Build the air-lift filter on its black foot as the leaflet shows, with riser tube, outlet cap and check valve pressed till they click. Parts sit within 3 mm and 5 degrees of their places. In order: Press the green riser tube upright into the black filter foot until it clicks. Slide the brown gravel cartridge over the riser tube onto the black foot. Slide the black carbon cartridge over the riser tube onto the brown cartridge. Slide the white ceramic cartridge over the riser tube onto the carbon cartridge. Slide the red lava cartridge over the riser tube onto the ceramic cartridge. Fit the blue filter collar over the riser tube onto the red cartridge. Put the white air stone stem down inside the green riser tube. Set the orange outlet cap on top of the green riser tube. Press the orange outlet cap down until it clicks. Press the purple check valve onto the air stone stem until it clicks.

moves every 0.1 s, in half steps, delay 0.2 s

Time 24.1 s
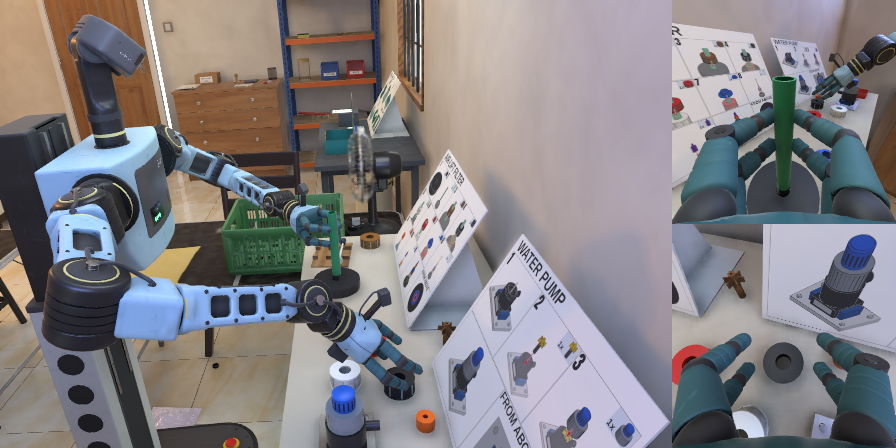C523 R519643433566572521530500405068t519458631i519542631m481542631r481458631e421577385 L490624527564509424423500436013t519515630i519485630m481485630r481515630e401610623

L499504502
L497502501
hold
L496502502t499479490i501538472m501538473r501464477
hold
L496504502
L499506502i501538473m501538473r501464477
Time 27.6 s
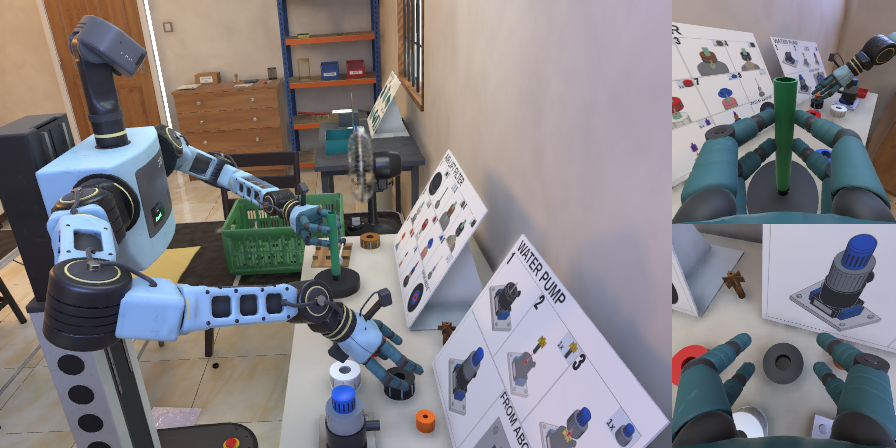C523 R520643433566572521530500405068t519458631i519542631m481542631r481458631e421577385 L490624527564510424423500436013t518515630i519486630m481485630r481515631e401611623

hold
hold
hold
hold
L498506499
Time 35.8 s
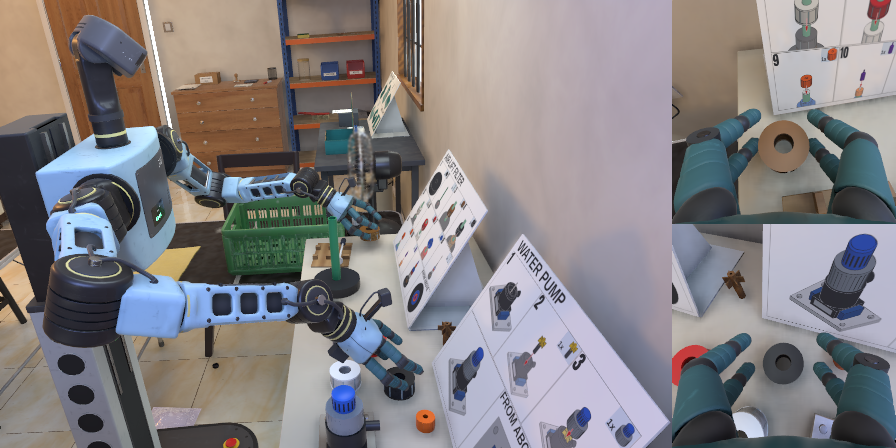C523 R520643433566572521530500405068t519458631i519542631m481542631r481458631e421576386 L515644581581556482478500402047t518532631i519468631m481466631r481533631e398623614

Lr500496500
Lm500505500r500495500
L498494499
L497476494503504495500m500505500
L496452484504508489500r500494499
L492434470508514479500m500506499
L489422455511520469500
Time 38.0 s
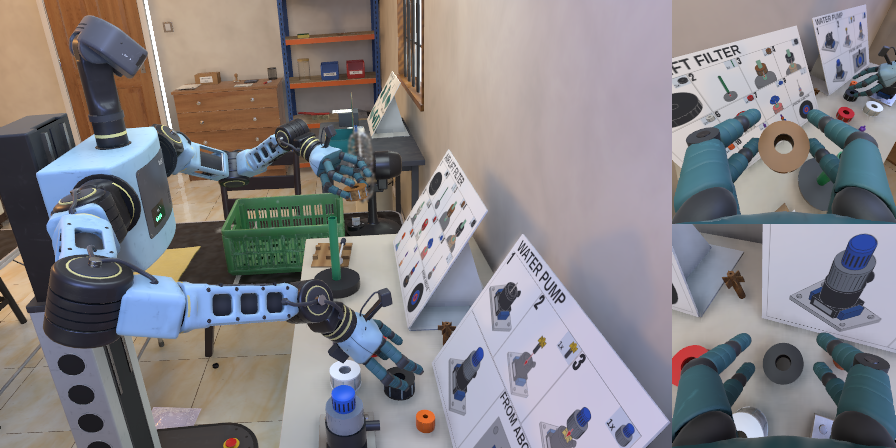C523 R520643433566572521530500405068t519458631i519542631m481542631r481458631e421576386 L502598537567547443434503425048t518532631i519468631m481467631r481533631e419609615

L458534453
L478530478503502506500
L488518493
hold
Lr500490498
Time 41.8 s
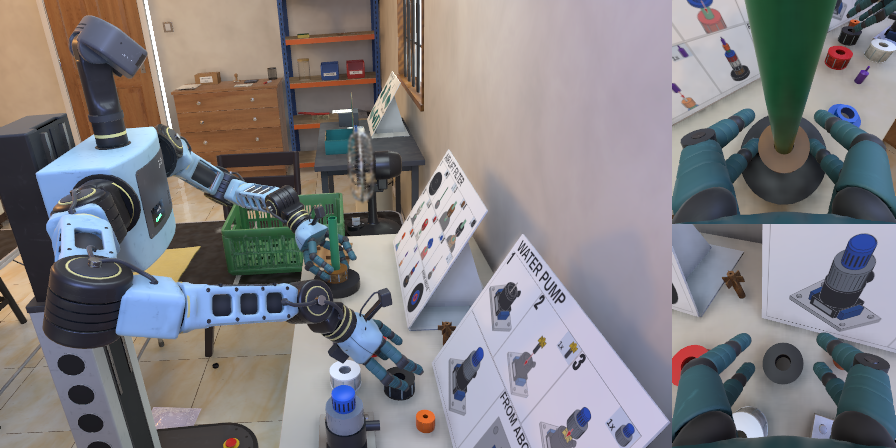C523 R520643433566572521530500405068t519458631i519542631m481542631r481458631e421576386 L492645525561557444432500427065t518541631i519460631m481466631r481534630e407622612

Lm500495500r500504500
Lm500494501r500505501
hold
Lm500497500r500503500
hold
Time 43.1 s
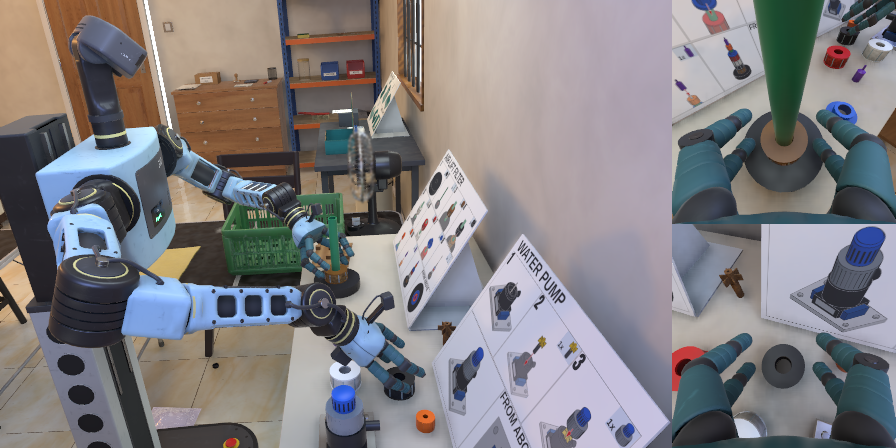C523 R521647434566572521530500405061t519462631i519539631m481539631r481461631e424577387 L488642529560557444432500427066t518541631i519459631m481459631r481541631e404618616

Rt500505500i500495500m500495500r500505500 L495452601510524510500
Rt500502500 L542442596512522511500
Rt500510498i500485497m500485497r500515497 L575436585514520512500
R498500499t500516496i500476494m500475494r500525494 L593432575514516512500
Rt500499500i500501500m500499500r500501500 L600432567515516513500
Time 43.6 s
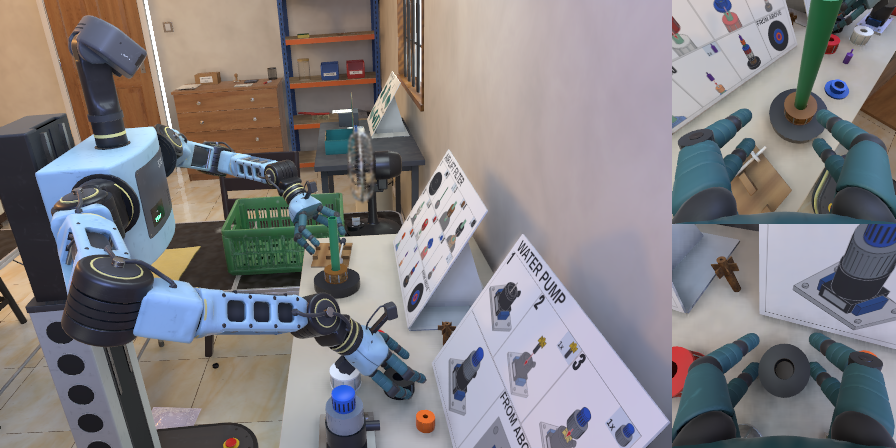C523 R522651435566572521530500405050t519467631i519533631m481534631r481466631e426578388 L487634545550563440423501436066t518541631i519459631m481459631r481541631e400604627

L601430565516514512500
R498496499m500499500 L601432565516514512500
R498482499r500502500 L599434564516512512500
R498466499m500497500 L595438560516512509500
R497456501r500503500 L579448551514510508500
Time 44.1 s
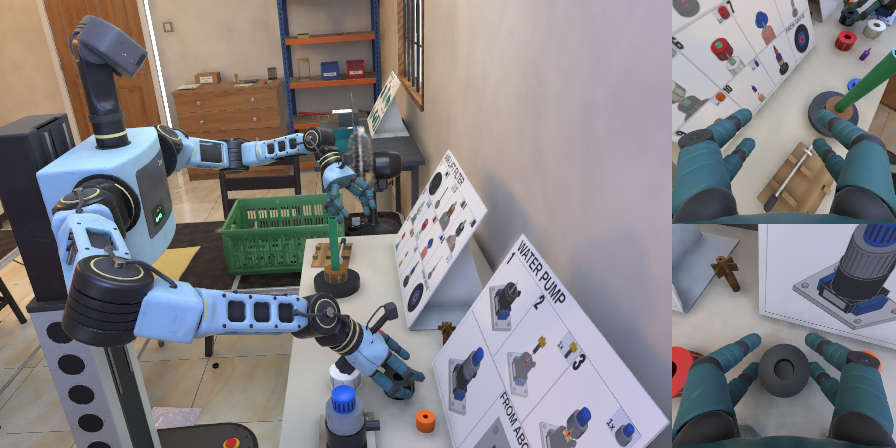C523 R522651435566572521530500405047t519468631i519531631m481534631r481466631e426578388 L509621560537573443416500445066t518541631i519459631m481459631r481541631e419600619

R497456501 L559460539511506504500
R497468501m500497500r500504500 L534476525508502502500
Rm500496500 L515488513506500501500
Rr500504500
R499496502 L501498503
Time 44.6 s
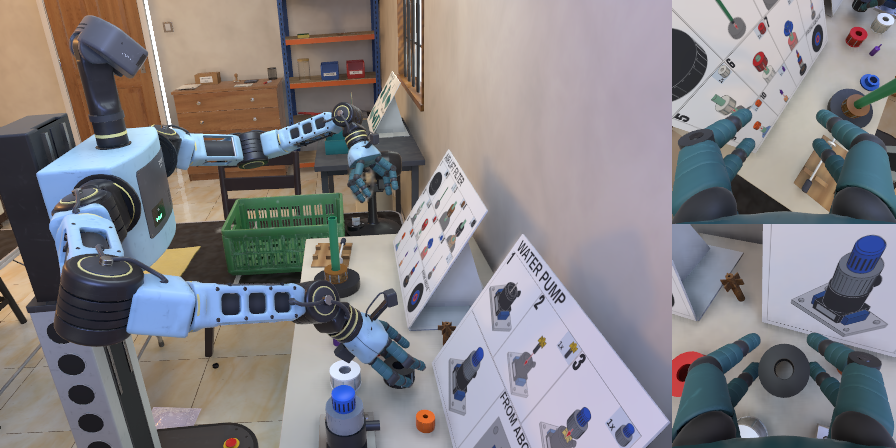C523 R522644435566572521530500405048t519468631i519532631m481534631r481466631e423577387 L520614567531578446414500450066t518541631i519459631m481459631r481541631e431594612

Rm500495499r500505499
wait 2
R493478512500498500500r500505499
R487458530500494500500m500495499r500506499
R478438559500486500500
R469430586500478500500m500494499
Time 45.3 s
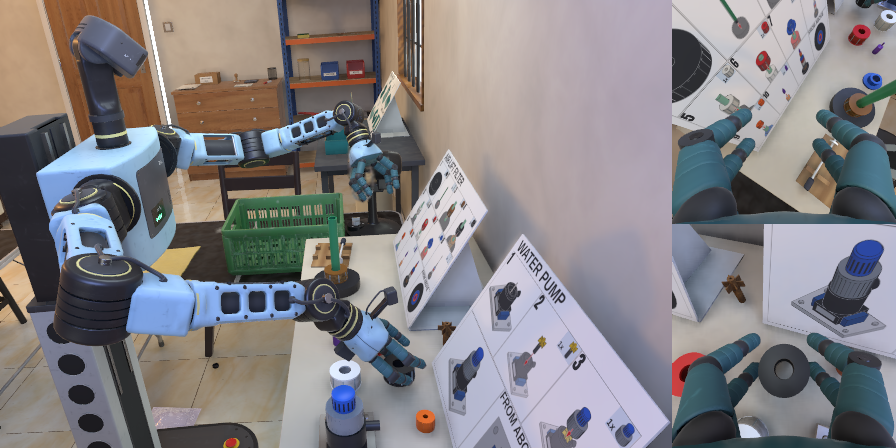C523 R522642435566572521531500405048t519468631i519532631m481533631r481467631e423576387 L520613567531579447414500449066t518541631i519459631m481459631r481541631e432593612

R461430607500472500500e516478509
R460432618500470500500e524474514
R457436623500468500500m500493499r500506499e534470522
R456436624500468500500
R456436624500468500500r500507499
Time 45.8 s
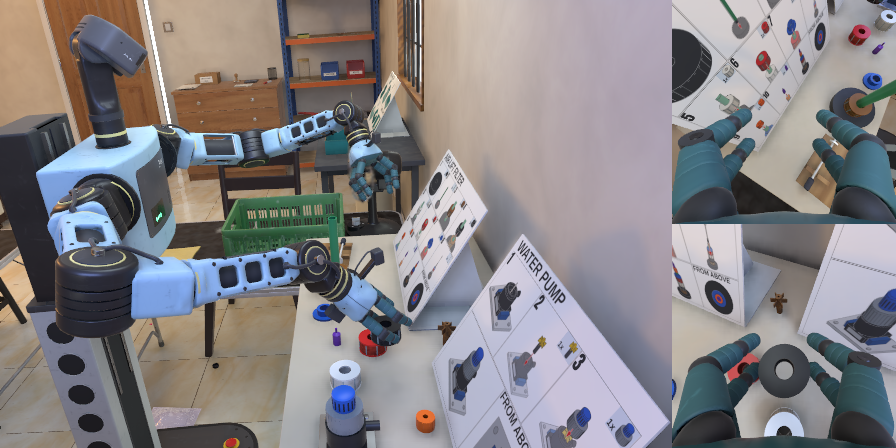C523 R516629453562572531545500410048t519468631i519532631m481533631r481467631e426572388 L520613567531579447414500449066t518541631i519459631m481459631r481541631e432593612

R457434623500468500500
R458434621502468501500m500492499
R458432621502468501500m500492499
R458432621502468501500m500492499e550460550
R457434623500468500500m500492499r500508499e551456555
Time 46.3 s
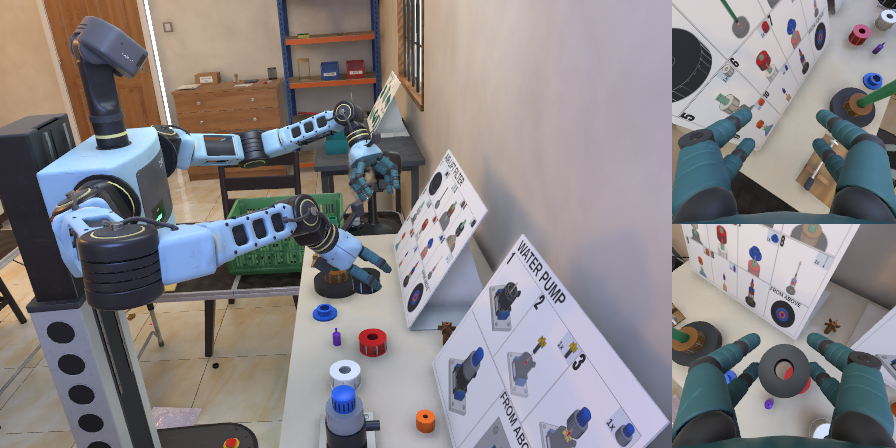C523 R508617478554572543562500422048t519468631i519532631m481533631r481467631e434567394 L520613567531579447414500449066t518541631i519459631m481459631r481541631e432593612

R456436624500470500500m500492500e552456562
R456440624500470500500e551462567
R455446626500468500500e550466573
R454452628502468501500m500491499e549470579
R454466628502470501500r500509499e549478584
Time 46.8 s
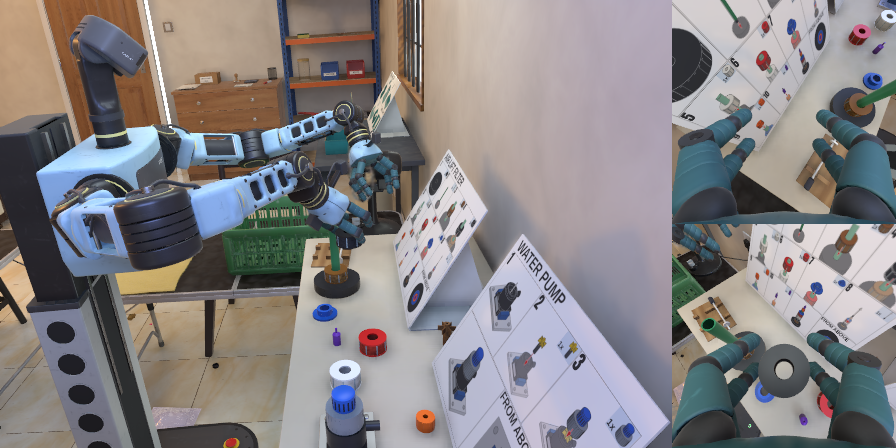C523 R500605502544572553577500436048t519468631i519532631m481533632r481467631e444558406 L520613567531579447414500449066t518541631i519459631m481459631r481541631e432593612

R456480620503472499500e544486583
R465504593503478499500
R475522559
R487524527501492498500
Rm500490498
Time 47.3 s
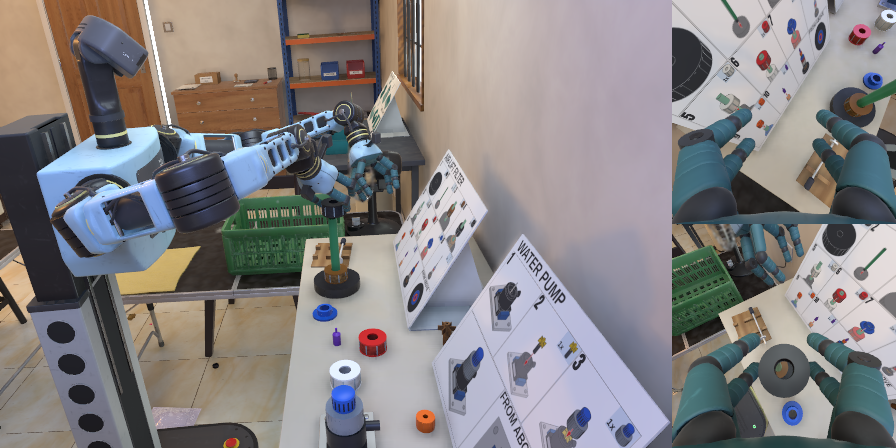C523 R493600525533572560587500451048t519468631i519532631m481533632r481467631e452555420 L520614568531579447414500449066t518541631i519459631m481459631r481541631e432593612

R497508501r500510499
hold
hold
hold
hold
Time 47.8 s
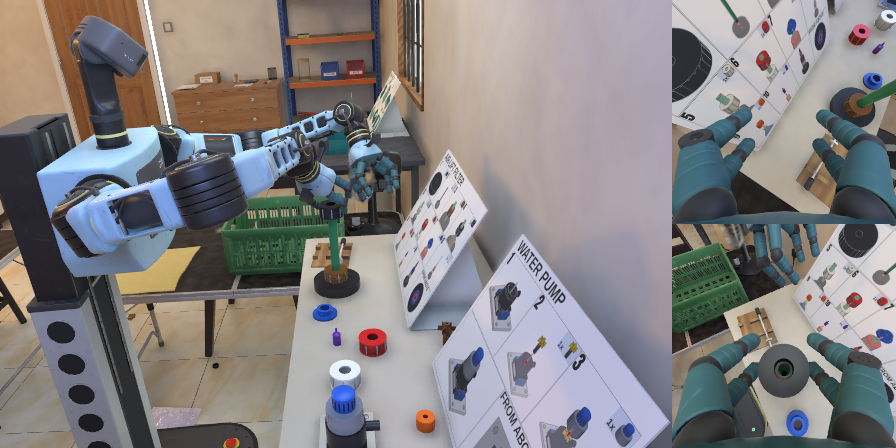C523 R492603528532572561589500454048t519468631i519532631m481532631r481467631e452556421 L520613567531579447414500449066t518541631i519459631m481459631r481541631e432593612

Rr500511499
R498498496
Rm500490498
hold
Rr500511498
Rr500512498
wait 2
R498504499
R497508501
R497510501
R497508501r500512497
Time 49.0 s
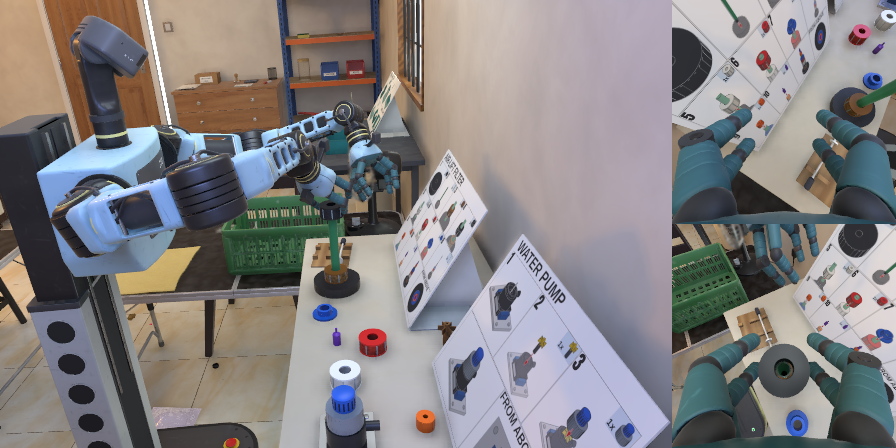C523 R492604528532572561589500454048t519468631i519532631m481533631r481467632e452557421 L520613567531579447414500449066t518541631i519459631m481459631r481541631e432593612

R498508499m500489497
R497508498
R497508498
R497510498m500488498r500512498
hold
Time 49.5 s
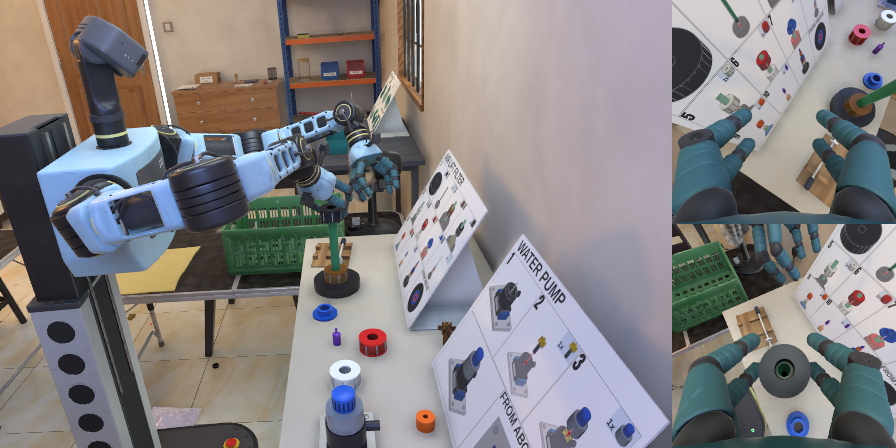C523 R492605528532572561589500454048t519468631i519532631m481533631r481468631e453557421 L520613567531579447414500449066t518541631i519459631m481459631r481541631e432593612

hold
Rm500487498
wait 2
R498520499
R498544499m500487499
R498572499e510526506
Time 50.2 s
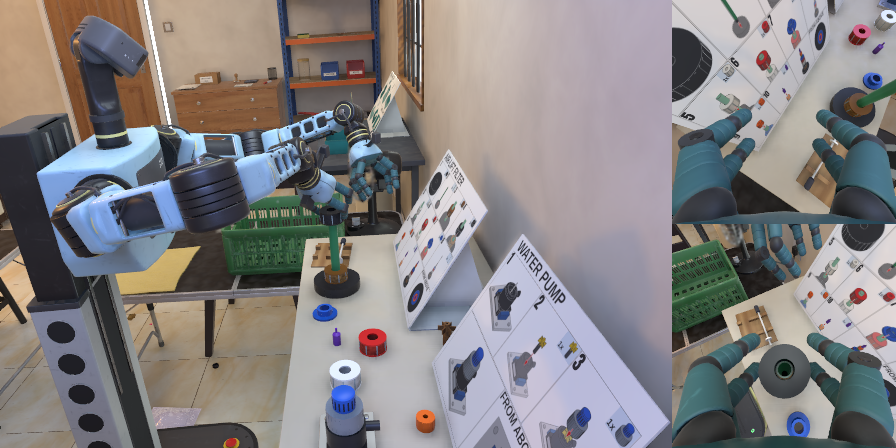C523 R492607528532572561589500454048t519468631i519532631m481533630r481468631e453558421 L520613567531579447414500449066t518541631i519459631m481459631r481541631e432593612

R498588499m500486499e513534510
R497598498e515542511
R497602498e515548511
R497600498e514550512
R497592498e511548513
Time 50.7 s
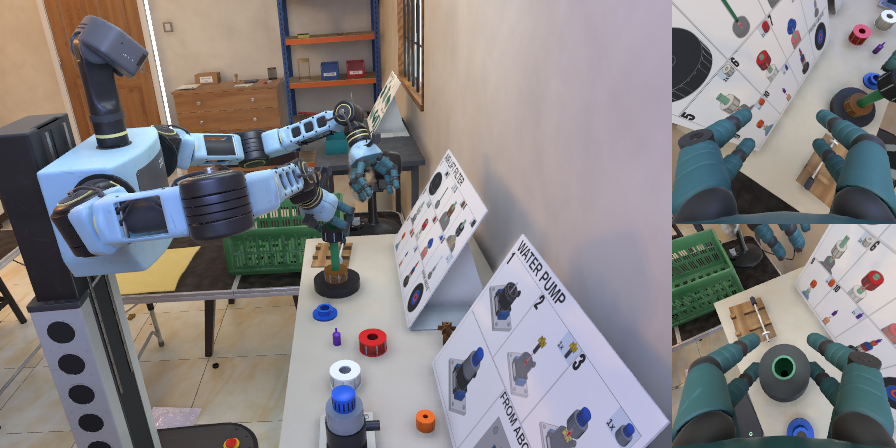C523 R492620528532572561589500454048t519468631i519532631m481533632r481468631e455563422 L520613567531579447414500449066t518541631i519459631m481459631r481541631e432593612

R497574498m500486497
R498552499t500494500i500507500m500492498r500506499
R497530498t500491500i500510500m500497499r500501500
Rm500499499r500500501
Rm500500499r500499500
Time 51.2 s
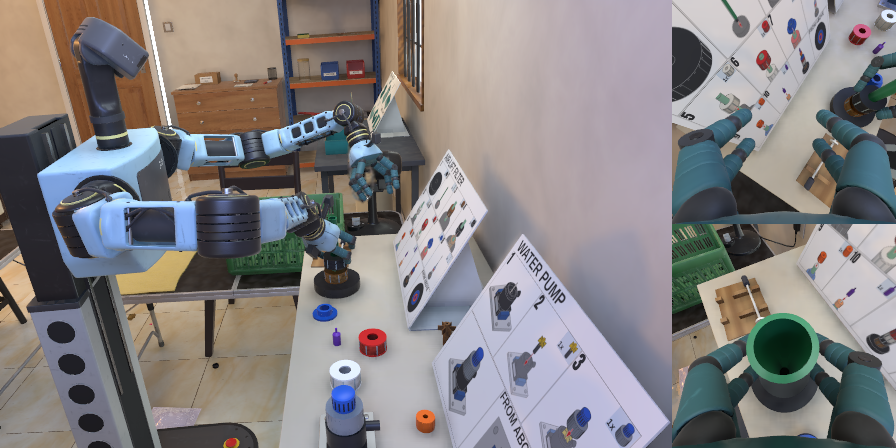C523 R492637528532572561589500454050t519467631i519533631m481533631r481467631e457571424 L520614567531579447414500449066t518541631i519459631m481459631r481541631e432594612

Rm500501500r500499500
Rm500503500r500498500
Rm500504500r500496500
Rm500505500r500495500
Rm500505500r500495499
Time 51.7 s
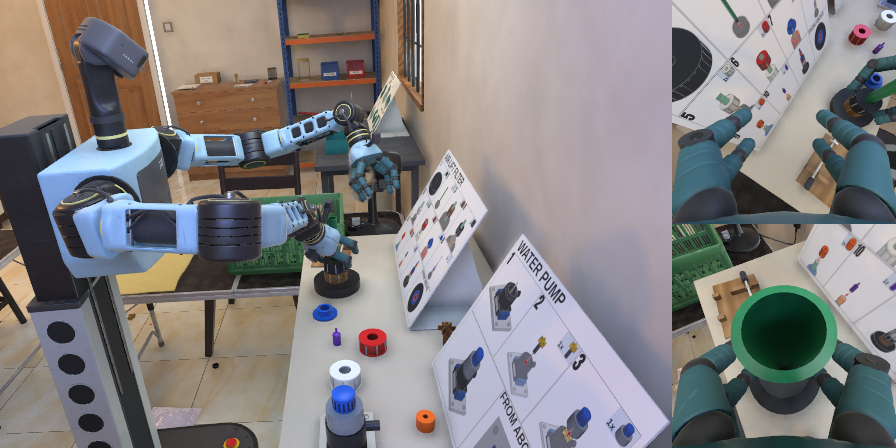C523 R492638528532572561589500454066t519459631i519541631m481535631r481464631e457573424 L520613567531579447414500449066t518541631i519459631m481459631r481541631e432594612

Rm500504500
Rr500498500
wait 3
R489484482t500499500m500501500
R480470463500502500500
R464466431496508502500
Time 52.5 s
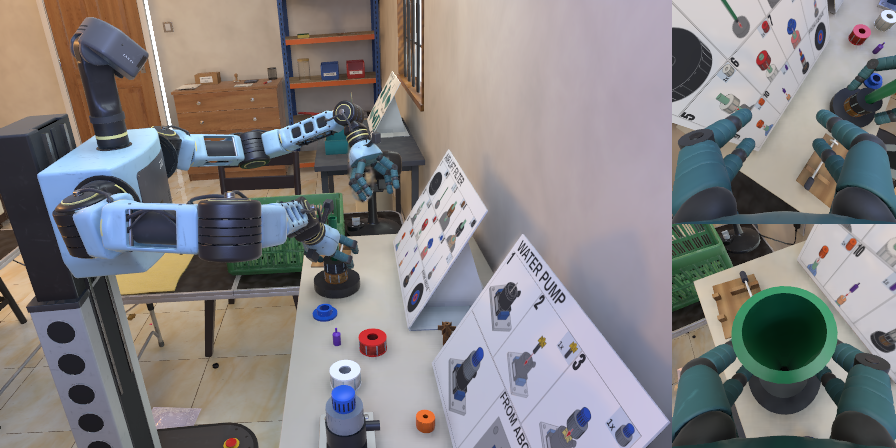C523 R492638528532572561589500454066t519459631i519541631m481541631r481458631e457572424 L520613567531579447414500449066t518541631i519459631m481459631r481541631e432594612

R449474405493516505500e458480420
R442490385489524507500e449484413
R443504375488528509500
R453512369487534511500
R470516365487538511500
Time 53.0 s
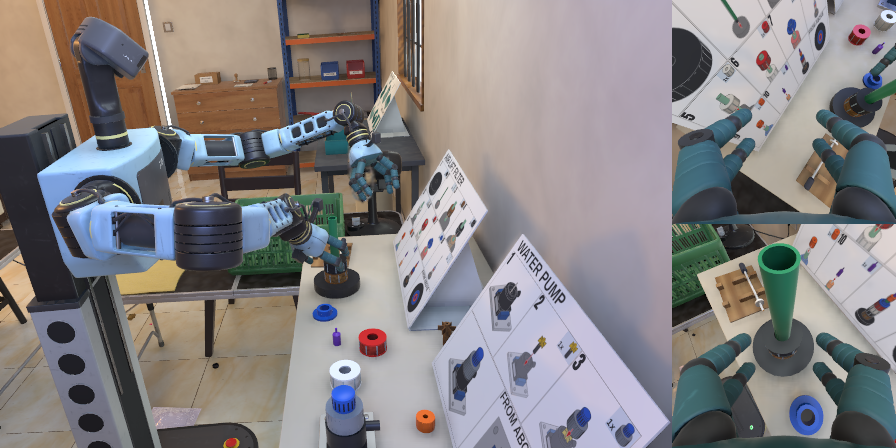C523 R485634515535574557585500448067t519458631i519541631m481541631r481458631e451570412 L520613567531579447414500449066t518541631i519459631m481459631r481541631e432594612

R493512364487540511500e428504426
R517508364490542510500e425504431
R534504365491544508500e427506442
R543504366493546508500e427512446
R546504365495548504500e429512454
